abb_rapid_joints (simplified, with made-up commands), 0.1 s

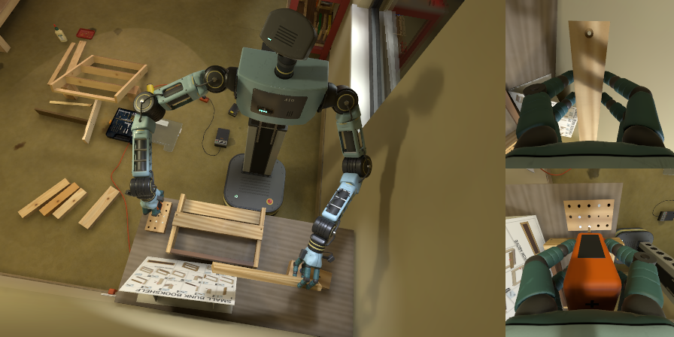R joints 49 65 -58 82 -106 82 15, 486 -433 226, 0 0 -100, -100 2 0, 34, tips 19 -24 130, 19 26 131, -19 24 131, -19 -23 130. L joints 41 31 -42 81 26 -43 -132, 708 187 307, 82 -18 -54, 57 26 78, 30, tips 18 22 130, 19 -25 130, -19 -25 131, -19 22 130. Torso joints 891. Base. Camera 795 -77 1441, -41 2 -91, -13 99 8
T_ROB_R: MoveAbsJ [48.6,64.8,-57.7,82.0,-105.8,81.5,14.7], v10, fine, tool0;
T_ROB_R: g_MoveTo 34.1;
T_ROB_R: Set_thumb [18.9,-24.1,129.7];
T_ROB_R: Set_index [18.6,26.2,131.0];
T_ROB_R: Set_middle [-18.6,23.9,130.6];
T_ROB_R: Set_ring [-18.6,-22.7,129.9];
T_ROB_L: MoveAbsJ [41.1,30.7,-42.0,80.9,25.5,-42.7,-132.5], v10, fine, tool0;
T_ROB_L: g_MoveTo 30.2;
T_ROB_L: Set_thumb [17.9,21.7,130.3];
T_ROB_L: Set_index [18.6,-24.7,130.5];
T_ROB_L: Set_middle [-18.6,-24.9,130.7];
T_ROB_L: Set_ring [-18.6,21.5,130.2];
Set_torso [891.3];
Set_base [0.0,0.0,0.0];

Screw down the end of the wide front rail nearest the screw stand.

T_ROB_R: MoveAbsJ [48.6,65.0,-57.6,82.1,-105.7,81.6,14.2], v10, fine, tool0;
T_ROB_R: g_MoveTo 19.1;
T_ROB_R: Set_thumb [17.6,15.1,107.6];
T_ROB_R: Set_index [19.6,-29.8,80.0];
T_ROB_R: Set_middle [-17.6,-29.9,82.7];
T_ROB_R: Set_ring [-17.6,29.4,87.9];
T_ROB_L: MoveAbsJ [44.5,33.6,-41.1,82.8,26.8,-53.8,-131.0], v300, fine, tool0;
T_ROB_L: g_MoveTo 15.7;
T_ROB_L: Set_thumb [18.9,-17.3,108.3];
T_ROB_L: Set_index [18.6,30.9,78.7];
T_ROB_L: Set_middle [-18.6,30.1,77.7];
T_ROB_L: Set_ring [-18.6,-30.6,83.5];
